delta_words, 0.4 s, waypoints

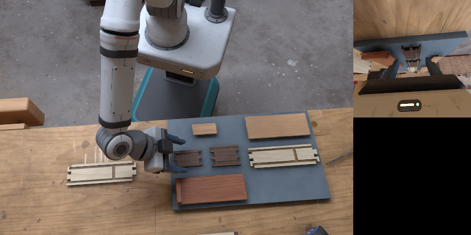R 11 808 241, 70 71 5, -8 0 100, 72. Camera 869, 0 91 41, 100 0 0

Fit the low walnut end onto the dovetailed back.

R right 14 down 23 away 2 tipaway 1
